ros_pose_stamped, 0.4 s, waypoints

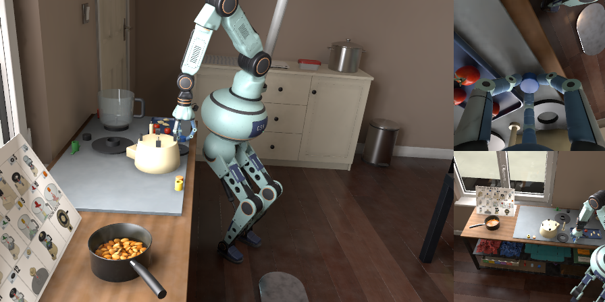R -145 -369 32, -1 -1 -100, 90 -44 0, 28, tips 0 -22 146, 19 12 145, -19 10 146. Base. Camera 931 -1665 694, -50 77 -39, 82 57 9
pose: {position: {x: -0.1446, y: -0.3693, z: 0.0316}, orientation: {x: 0.848, y: 0.530, z: -0.007, w: 0.002}}
gripper: {position: 0.0284}
thumb: {thumb_x: 0.0000, thumb_y: -0.0225, thumb_z: 0.1455}
index: {index_x: 0.0195, index_y: 0.0116, index_z: 0.1453}
middle: {middle_x: -0.0187, middle_y: 0.0104, middle_z: 0.1456}
base: {forward: 0.0000, left: 0.0000, turn_left: 0.000}

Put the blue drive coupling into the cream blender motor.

pose: {position: {x: -0.1376, y: -0.3876, z: 0.0796}, orientation: {x: 0.848, y: 0.530, z: -0.007, w: 0.002}}
gripper: {position: 0.0138}
thumb: {thumb_x: 0.0000, thumb_y: -0.0135, thumb_z: 0.1426}
index: {index_x: 0.0078, index_y: 0.0051, index_z: 0.1394}
middle: {middle_x: -0.0068, middle_y: 0.0043, middle_z: 0.1406}
